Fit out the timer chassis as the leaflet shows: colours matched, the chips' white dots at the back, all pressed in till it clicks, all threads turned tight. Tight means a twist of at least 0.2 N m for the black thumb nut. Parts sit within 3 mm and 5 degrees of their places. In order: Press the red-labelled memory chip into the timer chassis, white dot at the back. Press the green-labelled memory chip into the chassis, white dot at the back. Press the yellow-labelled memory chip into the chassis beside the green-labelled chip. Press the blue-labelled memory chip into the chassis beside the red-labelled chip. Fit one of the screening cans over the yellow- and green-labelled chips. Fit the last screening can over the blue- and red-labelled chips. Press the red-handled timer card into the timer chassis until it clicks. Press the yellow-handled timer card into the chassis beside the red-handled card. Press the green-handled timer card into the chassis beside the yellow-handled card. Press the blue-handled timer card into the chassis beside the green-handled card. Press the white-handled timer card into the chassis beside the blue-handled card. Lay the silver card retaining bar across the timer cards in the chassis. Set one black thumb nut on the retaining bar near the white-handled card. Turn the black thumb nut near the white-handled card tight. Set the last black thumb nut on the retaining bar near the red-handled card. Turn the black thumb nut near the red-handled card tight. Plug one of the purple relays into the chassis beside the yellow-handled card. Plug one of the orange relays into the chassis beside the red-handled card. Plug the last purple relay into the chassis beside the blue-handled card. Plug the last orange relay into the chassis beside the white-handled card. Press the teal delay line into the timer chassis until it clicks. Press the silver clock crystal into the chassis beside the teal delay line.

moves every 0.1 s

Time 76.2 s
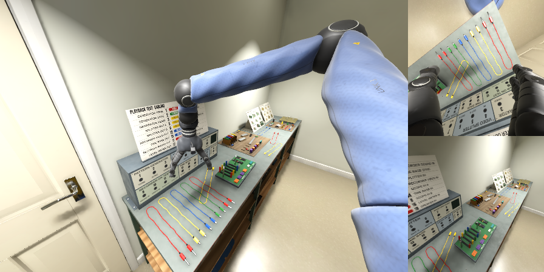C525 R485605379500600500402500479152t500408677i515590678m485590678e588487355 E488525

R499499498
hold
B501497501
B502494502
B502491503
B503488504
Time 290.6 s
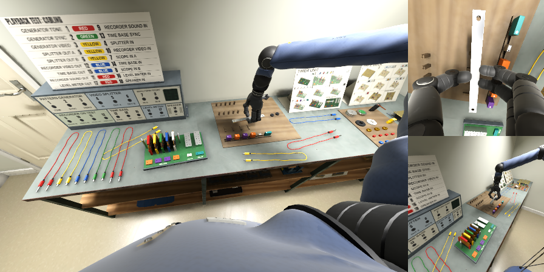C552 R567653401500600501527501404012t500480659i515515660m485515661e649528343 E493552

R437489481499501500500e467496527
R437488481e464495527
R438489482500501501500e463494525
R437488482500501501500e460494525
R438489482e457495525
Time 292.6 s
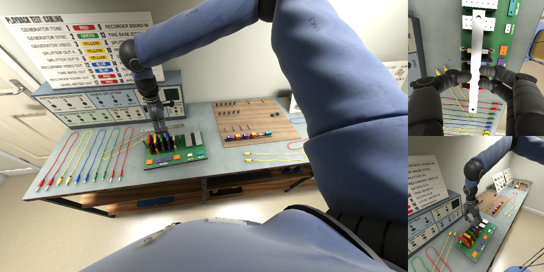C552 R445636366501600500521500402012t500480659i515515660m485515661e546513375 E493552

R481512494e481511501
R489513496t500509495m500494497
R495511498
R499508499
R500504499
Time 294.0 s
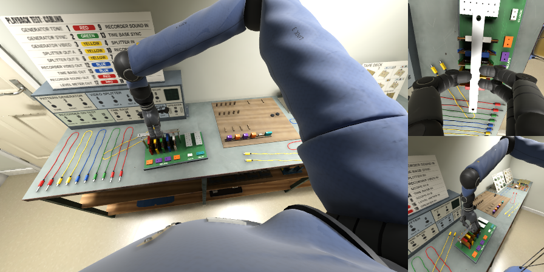C552 R439643364500600500521500402012t500480659i515515660m485515661e540518375 E493552

R501503497505501501500
R502504497505500501500
R501504497504500501500
R500504498
R499504499
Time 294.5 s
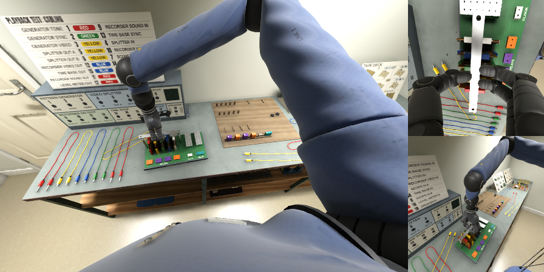C552 R440646364498600506520507402012t500480659i515515660m485515661e540519376 E493552

R499504499
R499505498
R500507498
R500510499
R500512499
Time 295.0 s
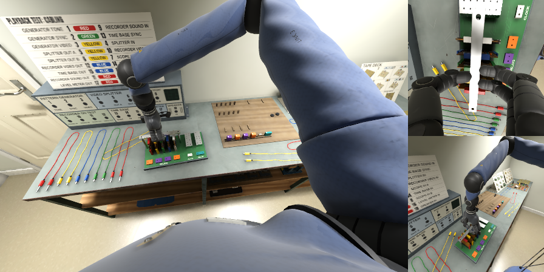C552 R440647364498600507520507402013t500480658i515515659m485515659e540520376 E493552

R500514499
R500515499
R500515498
R500509498
hold
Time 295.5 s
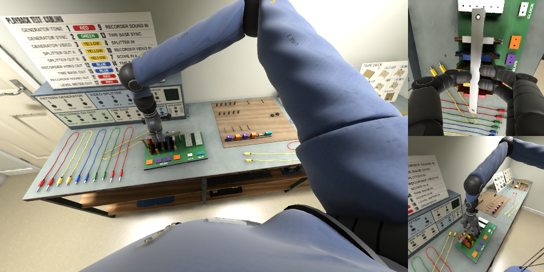C552 R440651364498600507520507402012t500480658i515515660m485515660e540522376 E493552

R500506498
hold
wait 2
R500501498498500499500t500506498i500495498m500495498
R500500498497500499500t500502499i500498499m500498499
R500500498497500499500t500499500i500501500m500501500
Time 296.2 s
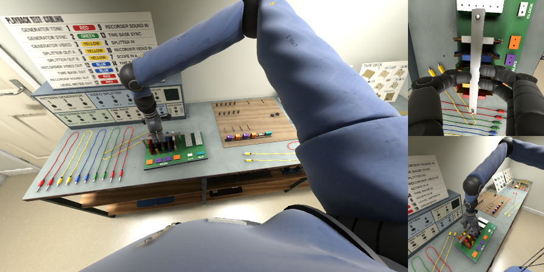C552 R440651364499600505520505402013t500480658i515515660m485515660e540523376 E493552

R500500499497500499500t500498500i500502500m500502500
R499499499497500499500t500499500i500501500m500501500
Rt500497500i500504500m500504500
R499498499498500499500t500493500i500510500m500510500
hold
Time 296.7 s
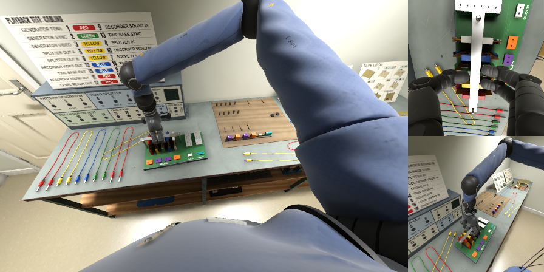C552 R440651364500600500520500402026t500474658i515522660m485523660e540524377 E493552

hold
R499498499
hold
hold
hold
R500498499
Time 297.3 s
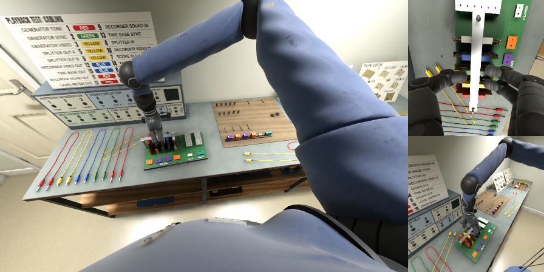C552 R440651364500600500520500402033t500471658i515526660m485526660e539524376 E493552

R500497499
R499494499
R499490499
R499486499
R499484499e503489498
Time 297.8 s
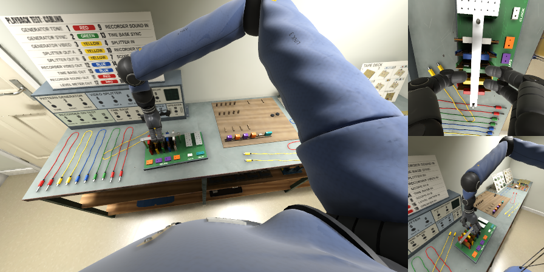C552 R440646364500600500520500402033t500471658i515526660m485526660e540521376 E493552

R499486498
R499489498
R499494499
hold
hold
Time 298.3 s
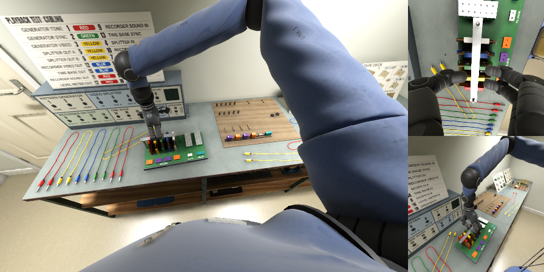C552 R440643364500600500520500402033t500471658i515526660m485526660e541518375 E493552

hold
Rt500500501
Rt500493508i500508507m500508507
Rt500475518i500527517m500527517
Rt500454518i500549518m500549518
Rt500452510i500553509m500552509
hold
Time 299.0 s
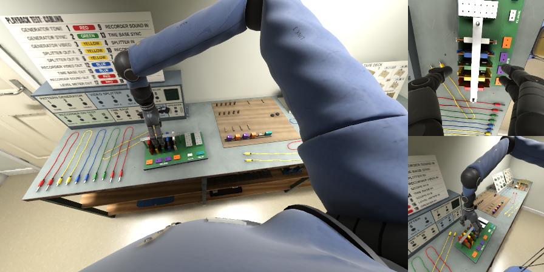C552 R440643364500600500520500402124t500427679i515574680m485574680e541518375 E493552

Rt500481497i500516498m500516498
hold
hold
R501493500t500504500i500496500m500496500
R505487501t500512500i500488500m500488500
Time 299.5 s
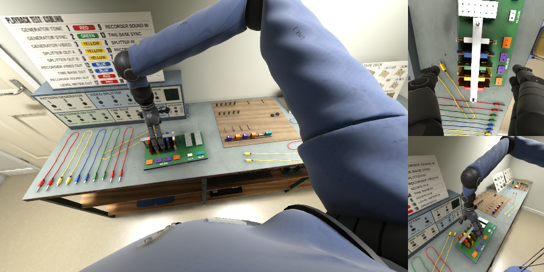C552 R441642364500600500520500402152t500410677i515589678m485589679e541517375 E493552

R515484505t500512500
R527485509t500509499i500490499m500490499
R541489514500499500500t500506499i500490499m500490499e544493501
R551495518t500506500i500489500m500489500e552495500
R557500520500498500500t500506500i500488500m500488500e558499499
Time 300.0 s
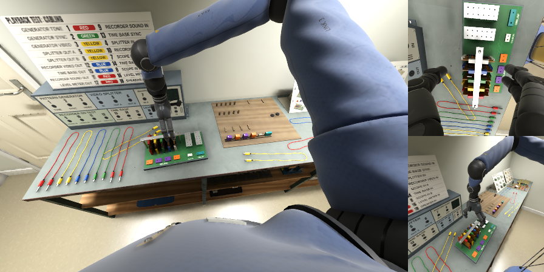C552 R454636369500600500521500402124t500425676i515572678m485571678e559513375 E493552

R559503521499497500500t500507500i500488500m500488500e559502497
R558505521499497500500t500507500i500488500m500488500e556503495
R558506521500497499500t500508500i500488500m500488500e554503493
R559505521500497499500t500508500i500488500m500488500e553503490
R559505521500497499500t500509500i500488500m500488500e553504488
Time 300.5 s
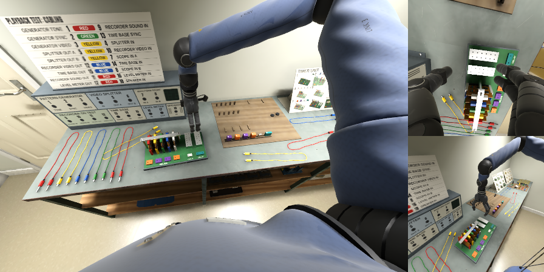C552 R488639382500600500526500404092t500437677i515551678m485551678e588513371 E493552

R559505521500497499500t500509500i500488500m500488500e553503486
R559505521501497499500t500510500i500488500m500488500e550505485
R558505521501497500500t500510500i500488500m500488500e549505483
R558505520500497500500t500512500i500488500m500488500
R558505521500497499500t500512500i500489500m500489500
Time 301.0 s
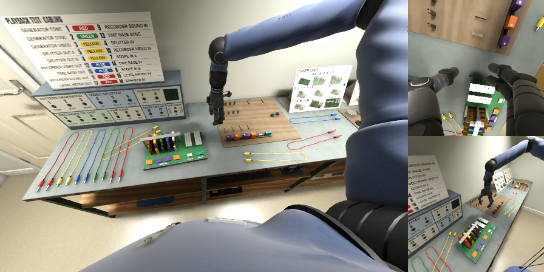C552 R519643393499600500532500405058t500453677i515533678m485533678e615515363 E493552

R559505521500497499500t500512500i500495500m500495500e540507481
R559505521t500512500i500496500m500496500e540505479
R559505521501497500500t500512500e537506479
R558505521501497499500t500502499i500496499m500496499
R558504521500497499500t500503500i500499500m500499500
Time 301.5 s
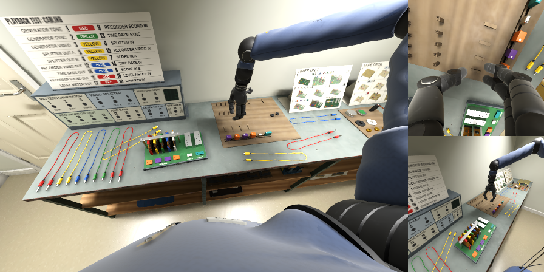C552 R550646405499600500537500407034t500470677i515526678m485526678e635518352 E493552

R558505521500497499500t500503499i500498499m500498499e529508481
R558505521501497499500t500509498i500495499m500496499e525506482
R558505521501497499500t500501500i500500501m500501500e523506483
R559504521501497499500t500503500i500498500m500498500e520507485
R559504521501497499500t500498501i500503501m500503501e517507487
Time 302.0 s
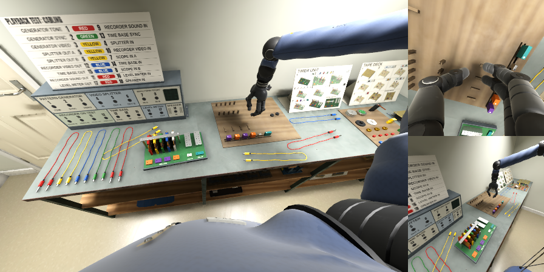C552 R581649417500600500542500409027t500474676i515523678m485524677e648521342 E493552

R558505521500497500500e518516488
R556505521500497500500e517522490
R556506520501498499500
R551508518i500501500
R543509515501499499500
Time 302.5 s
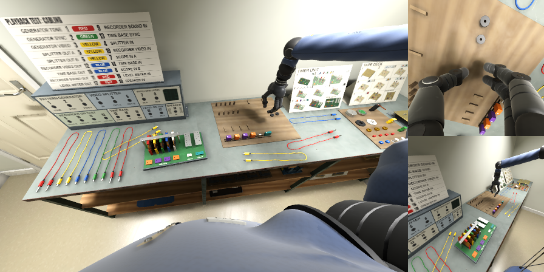C552 R608653427499600499546500411030t500473676i515525678m485526678e656528336 E493552

R536512512
R529514510
R518515507e500520504
R510515503e500520504
R504512500
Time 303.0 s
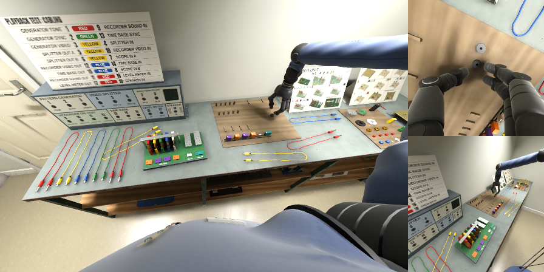C552 R624662433500600499546500411031t500473676i515526678m485526678e657535336 E493552

R500508500
R498504499
R498501499
R499499499
R499499499
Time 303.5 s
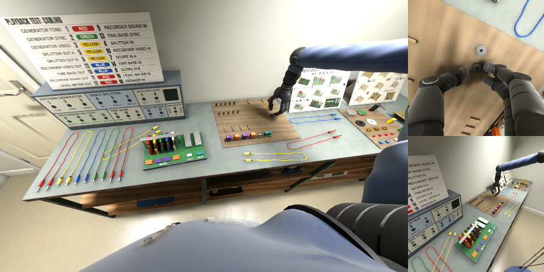C552 R624665433500600500546500411031t500473676i515526678m485526678e657537337 E493552

hold
hold
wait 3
R499504499500499500500
R500511499
R500515499
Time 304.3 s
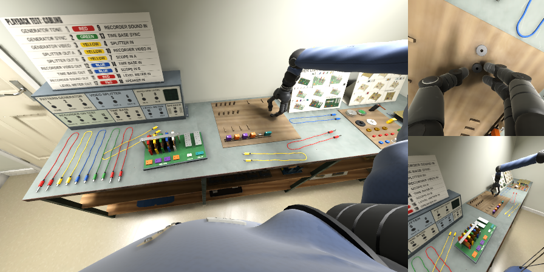C552 R624667433500600500547500412031t500473676i515526678m485526678e657538337 E493552

R500514499
R499511499
R499507498
hold
R499501498
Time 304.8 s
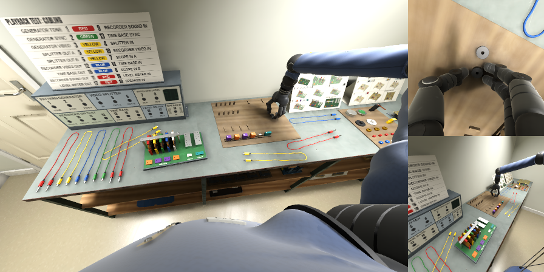C552 R624673433500600500547500412031t500473676i515526678m485526678e656541338 E493552

Rt500503500i500496500m500496500
Rt500504500i500495500m500495500
R499501499500499500500
Rt500504500i500495500m500495500
Rt500504501i500494500m500494500
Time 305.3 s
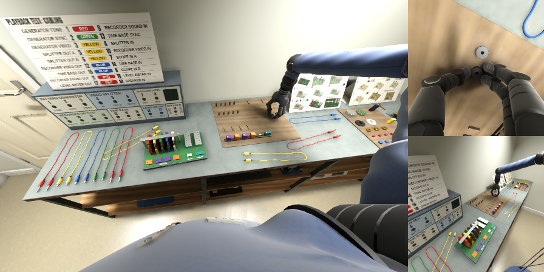C552 R624673434500600500548499412024t500477676i515525679m485521678e656541339 E493552

R499501499t500504501m500495500
Rt500505500m500495500
Rt500507499i500492499m500494500
Rt500501499i500493499m500499499
Rt500502499i500498499m500498499
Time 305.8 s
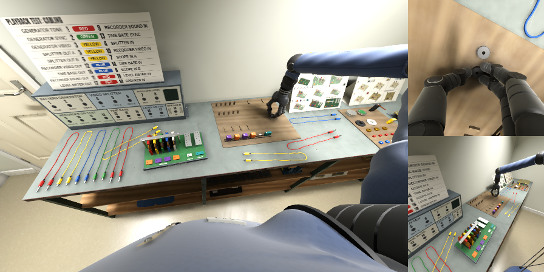C552 R624672434500600500548500412016t500479677i515518679m485517678e656540339 E493552

Rt500507497i500496498m500494498
Rt500513495i500493497m500491497
Rt500516494i500490496m500489496
Ri500491497
hold
Rt500514495
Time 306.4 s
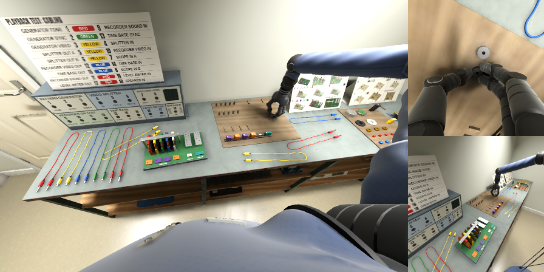C552 R624673434500600500548500412013t500481676i515518678m485516678e656541338 E493552

hold
R500500497
R499494497
R497487496
R487477494
R476472490500497500500
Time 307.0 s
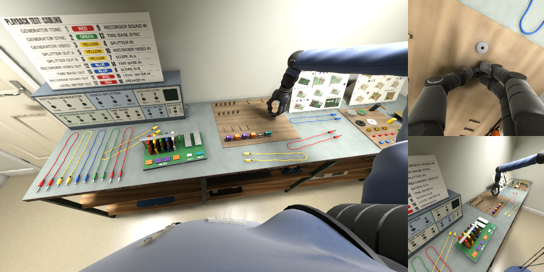C552 R622668432500600500548500412013t500482676i515518678m485516678e657539337 E493552

R461473485500492500500e496487502
R450476480500486500500e493487505
R442481477499479500500e490488508
R440484475499473500500e486487511
R439486475499469500500
